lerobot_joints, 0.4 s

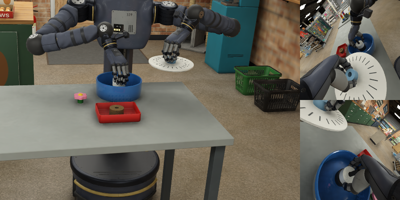R joints 64 35 -67 124 48 -84 50, 466 -41 68, 0 0 -100, 87 50 0, 48, tips 14 15 124, 22 78 126, 4 78 125, -12 72 122, -28 73 109. L joints 76 64 -60 122 96 -71 -3, 445 183 164, 0 0 -100, -50 87 0, 32, tips 16 -23 124, 20 -70 125, 5 -70 126, -12 -65 122, -28 -66 109. Torso joints 638. Base. Camera 2189 -208 692, -91 16 -38, 15 99 7
{"right_j1.pos": 64.5, "right_j2.pos": 34.9, "right_j3.pos": -67.0, "right_j4.pos": 123.9, "right_j5.pos": 47.9, "right_j6.pos": -83.8, "right_j7.pos": 49.9, "right_grip.pos": 50, "right_thumb_x.pos": 14.1, "right_thumb_y.pos": 14.6, "right_thumb_z.pos": 124.1, "right_index_x.pos": 21.6, "right_index_y.pos": 77.9, "right_index_z.pos": 125.6, "right_middle_x.pos": 3.9, "right_middle_y.pos": 78.1, "right_middle_z.pos": 125.4, "right_ring_x.pos": -12.1, "right_ring_y.pos": 71.6, "right_ring_z.pos": 122.0, "right_little_x.pos": -28.1, "right_little_y.pos": 73.2, "right_little_z.pos": 109.0, "left_j1.pos": 76.3, "left_j2.pos": 64.3, "left_j3.pos": -59.8, "left_j4.pos": 121.7, "left_j5.pos": 96.4, "left_j6.pos": -71.2, "left_j7.pos": -3.4, "left_grip.pos": 33, "left_thumb_x.pos": 15.6, "left_thumb_y.pos": -22.7, "left_thumb_z.pos": 124.3, "left_index_x.pos": 20.5, "left_index_y.pos": -69.7, "left_index_z.pos": 125.1, "left_middle_x.pos": 4.6, "left_middle_y.pos": -69.9, "left_middle_z.pos": 125.7, "left_ring_x.pos": -12.2, "left_ring_y.pos": -64.9, "left_ring_z.pos": 121.6, "left_little_x.pos": -27.5, "left_little_y.pos": -66.1, "left_little_z.pos": 109.0, "t1.pos": 638.1, "forward.pos": 0.0, "left.pos": 0.0, "turn_left.pos": 0.0}

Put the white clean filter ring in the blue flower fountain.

{"right_j1.pos": 63.3, "right_j2.pos": 35.1, "right_j3.pos": -67.7, "right_j4.pos": 123.5, "right_j5.pos": 46.5, "right_j6.pos": -82.8, "right_j7.pos": 49.7, "right_grip.pos": 35, "right_thumb_x.pos": 16.1, "right_thumb_y.pos": 35.6, "right_thumb_z.pos": 121.1, "right_index_x.pos": 20.5, "right_index_y.pos": 65.9, "right_index_z.pos": 123.6, "right_middle_x.pos": 4.4, "right_middle_y.pos": 68.1, "right_middle_z.pos": 123.4, "right_ring_x.pos": -12.1, "right_ring_y.pos": 71.5, "right_ring_z.pos": 122.1, "right_little_x.pos": -28.0, "right_little_y.pos": 73.5, "right_little_z.pos": 109.0, "left_j1.pos": 76.4, "left_j2.pos": 64.2, "left_j3.pos": -59.8, "left_j4.pos": 121.6, "left_j5.pos": 96.5, "left_j6.pos": -71.3, "left_j7.pos": -3.5, "left_grip.pos": 18, "left_thumb_x.pos": 16.4, "left_thumb_y.pos": -39.1, "left_thumb_z.pos": 120.3, "left_index_x.pos": 20.9, "left_index_y.pos": -61.3, "left_index_z.pos": 123.0, "left_middle_x.pos": 4.7, "left_middle_y.pos": -63.8, "left_middle_z.pos": 124.0, "left_ring_x.pos": -12.3, "left_ring_y.pos": -64.8, "left_ring_z.pos": 121.6, "left_little_x.pos": -27.5, "left_little_y.pos": -66.0, "left_little_z.pos": 109.0, "t1.pos": 637.9, "forward.pos": 0.1, "left.pos": 0.0, "turn_left.pos": 0.0}
